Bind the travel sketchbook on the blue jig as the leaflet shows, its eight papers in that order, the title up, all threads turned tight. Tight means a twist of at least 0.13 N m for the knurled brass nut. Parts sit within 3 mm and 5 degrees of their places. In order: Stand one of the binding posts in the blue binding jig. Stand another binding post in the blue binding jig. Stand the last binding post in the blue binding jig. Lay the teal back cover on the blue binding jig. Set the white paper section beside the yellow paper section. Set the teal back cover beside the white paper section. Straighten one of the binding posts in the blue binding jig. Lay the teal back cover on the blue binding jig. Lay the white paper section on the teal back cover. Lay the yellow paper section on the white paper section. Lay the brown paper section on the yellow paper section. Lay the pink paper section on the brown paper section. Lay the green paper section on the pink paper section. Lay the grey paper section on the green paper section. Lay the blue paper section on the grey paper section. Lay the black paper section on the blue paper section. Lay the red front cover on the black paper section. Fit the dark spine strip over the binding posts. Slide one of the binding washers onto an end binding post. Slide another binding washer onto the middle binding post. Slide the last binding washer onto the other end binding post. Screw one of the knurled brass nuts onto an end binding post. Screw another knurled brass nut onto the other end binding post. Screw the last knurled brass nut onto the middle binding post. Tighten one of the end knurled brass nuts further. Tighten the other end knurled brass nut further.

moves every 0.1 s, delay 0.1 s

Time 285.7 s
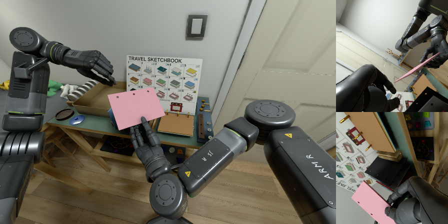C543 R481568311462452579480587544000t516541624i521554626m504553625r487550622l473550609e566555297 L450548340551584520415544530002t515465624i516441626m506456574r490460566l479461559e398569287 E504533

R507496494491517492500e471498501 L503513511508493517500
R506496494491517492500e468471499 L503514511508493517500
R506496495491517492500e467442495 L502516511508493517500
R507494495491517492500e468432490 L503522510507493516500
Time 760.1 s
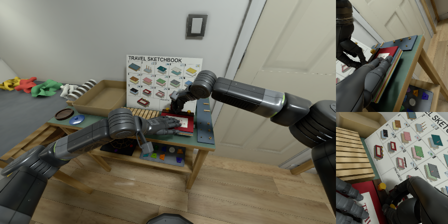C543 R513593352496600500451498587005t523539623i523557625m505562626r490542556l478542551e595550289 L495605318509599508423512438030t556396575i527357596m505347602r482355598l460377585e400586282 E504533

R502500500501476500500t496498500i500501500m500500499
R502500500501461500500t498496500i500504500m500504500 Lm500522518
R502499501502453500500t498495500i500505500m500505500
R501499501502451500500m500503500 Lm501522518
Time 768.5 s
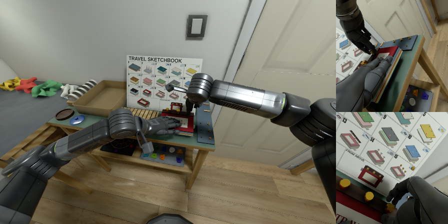C543 R527593350496600500517501599028t517523625i523565626m506567626r490541564l478539558e596548289 L495605319509599508423512438030t556396575i527357596m505346601r482355598l460377585e400586282 E504533

R500500499502446501500t499503500l501500502
R501499500503448501500t499502500r500499501
R501500500503450501500m500499499
R501499500502451501500 Lm501521519
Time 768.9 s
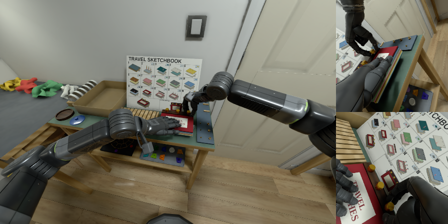C543 R527594350496600499449499586024t516527625i523565626m507566626r490541566l479539560e605552283 L495605319508599508423512438030t556396575i527357596m504346601r482355598l460377585e400586282 E504533

R501500500502451501500
R500499501502451501500
R500499500503449500500e470507518 Lm501520518
R499499500503457500500
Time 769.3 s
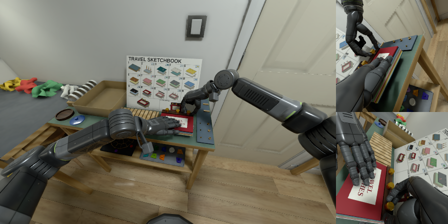C543 R528594351495600499408496539023t515528624i523565626m506565625r490540566l479539560e602558285 L495605319509599508423512438030t556396575i527357596m504346602r482355598l460377585e400586282 E504533

R499499499502475501500 Lm500521518
Lm500521518
R502499499500499500500
Lm500520517
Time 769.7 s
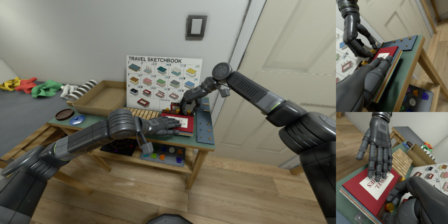C543 R527594350495600500400495501023t515528624i523565626m506565625r490540566l479539560e594559289 L495605319509599508423512438030t556396575i527357596m505346602r482355598l460377585e400586282 E504533

hold
R500500500 Lm501520517
Rt500503500i500497500m500497500
Rt500505500i500494500m500495500
Rt500505500
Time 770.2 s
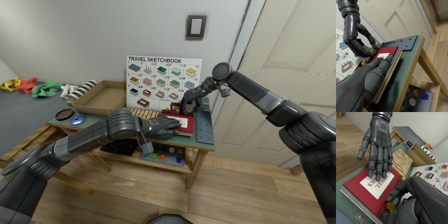C543 R528594351495600500400495501020t515529624i523564626m506564625r490540566l479539560e594559289 L495605319509599508423512438030t556396575i527357596m504346602r482355598l460377585e400586282 E504533

Rt500505500i500494500m500499500
Rt500505500i500499500m500501500
Rt500504499i500496499m500497499
Rt501513495i499492497m500492497r500501498l500500498
Rt502520492i498487495m499488495r500500497l500500497
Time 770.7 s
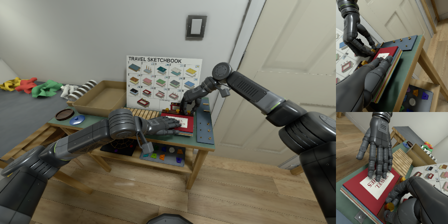C543 R527594351495600500400495501013t515534625i524561626m506562625r490540566l479539560e594559289 L495605319509599508423512438030t556396575i527357596m504346602r482355598l460377585e400586282 E504533

R501499499500503500500t502522491i497487495m499488495l501500497
R501499499499519500500t502522491i497487495m499488495r500500497l501500497 Lm500521517
R501499499498537500500r500500497e528494485
R501499499498548500500t504522491l500500498
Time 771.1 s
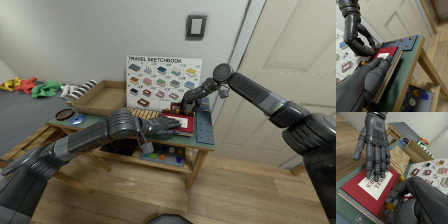C543 R528594350495600499401496515010t514535624i524559625m506561625r490540562l479539556e596559288 L495605319509599508423512438030t556396575i527357596m505347602r482355598l460377585e400586282 E504533

R500499500498549500500m500487495r500500497l500500498 Lm500522518
R500499501498550500500 Lm501521518
R501499501498550500500t509521492i498489496m499485493r500501497l500501498e507488496
R501499502498550500500e498494502
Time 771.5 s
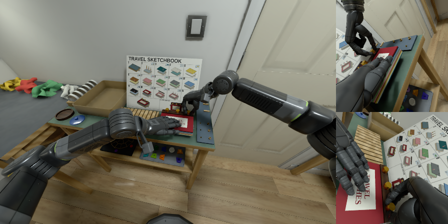C543 R527594350495600499429497571009t509536623i524556625m507562626r490540559l479539554e605554283 L495605319508599508423512438030t556396575i527357596m504347601r482355598l460377585e400586282 E504533

R502498502498552499500t513521492i498492497l500501498 Lm501522519
R502498502499543499500
R502498502500525499500t514522492i497492497r499501499l500501499
Lm500522519
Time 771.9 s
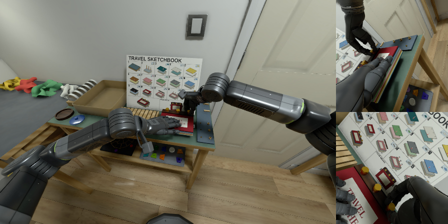C543 R527594350495600500480499598008t509536623i524556625m506562625r490541557l479540552e603551285 L495605319509599508423512438030t556396575i527357596m505346601r482355598l460377585e400586282 E504533

hold
R501499500500500500500t515523491r500501499l500501499
hold
Rt504522491i498491497m500484493r500502499 Lm500522520
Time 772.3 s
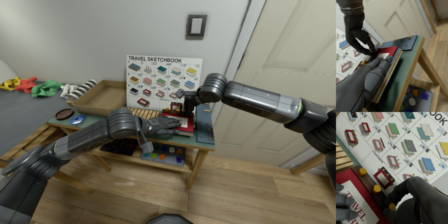C543 R526594350495600500483499598004t522540623i523555624m505562625r490542556l478542551e602551285 L495605319509599508423512438030t556396575i527357596m505346601r482355598l460377585e400586282 E504533

R503499499t494514494i499492497m500487495
Rt492509496r500501500
R501499499500500500500i499490496m499488495 Lm499523519
R501499499 Lm499524520
Rt492508497 Lm499524519
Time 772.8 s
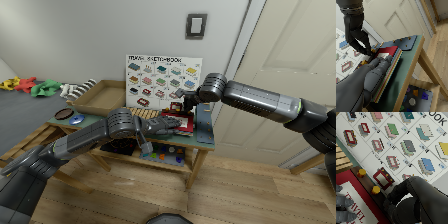C543 R526593350494600500483499599000t526549619i524556625m505559625r490543556l478542551e602551285 L495605318509599509423512438030t556396575i527357596m505347603r482355598l460377585e400586281 E504533

Lm499522518
Rt496508496i497488495m500488494 Lm500521517
Rt495505498i497490496m500491495r500499501l500499501
Rt493493502i499499498m501499498r500499502
Rt491479505i500510501m501507500r500496506l501497505
Rt490475505i500511501m501509501r500498506l501498508
Rt489474505i500510501m501509501
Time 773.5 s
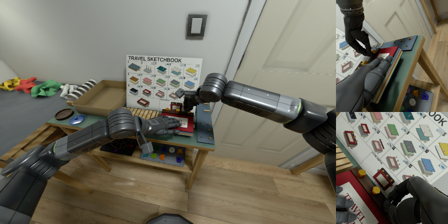C543 R526593350494600500483499599000t525548619i523559625m506560625r490542558l478540552e602551285 L495605318509599508423512438030t556396575i527357596m504347602r482355598l460377585e400586282 E504533

Rt490483502i500504500m500505500r500500502
Rt497496500m500501499r500500502
Rt500503500i500498500m500499500r500500503
R500499499t502507500i500496499m500499500 Lm501521517
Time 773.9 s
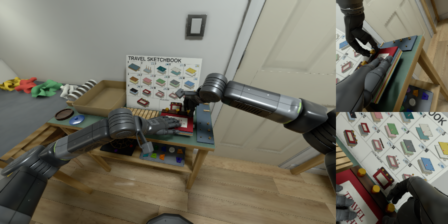C543 R526593350494600500483499599032t513522624i523568626m506569625r490540563l478539559e602551285 L495605319509599508423512438030t556396575i527357596m504347602r482355598l460377585e400586282 E504533

R501499498t502512498i500494498m500496499r500501500l500500499
R502499498t501502500i500498499m500499500r500500501l501500500
Rt501506498i500496499m500496499r500500499l500500499 Lm500521518
R501500499500496500500t499497501i500502501m500500501r500500501l500500501
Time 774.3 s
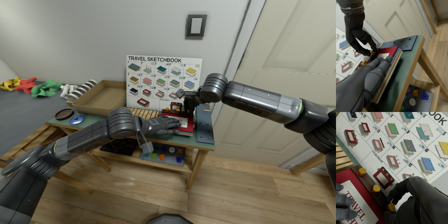C543 R527593350494600500483499599018t516532623i523563625m506566625r490541565l479539559e602551285 L495605319509599508423512438030t556396575i527357596m504347602r482355598l460377585e400586282 E504533

R500500499500490500500t500501500i500501500m500499500
R501500499501485500500t499496502i500503501m500501501r500500501
R501499499501483500500
R501499499501482500500t500498500
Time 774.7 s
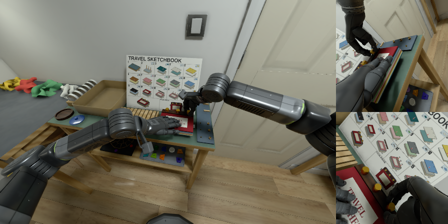C543 R527594350495600500472499596019t515530624i523564625m506565625r490541566l478539560e603552284 L495605319509599508423512438030t556396575i527357596m504347602r482355598l460377585e400586282 E504533

R501499499501482500500
R501499499501483500500
R501499499501483500500 Lm501521519
R501499499501483500500
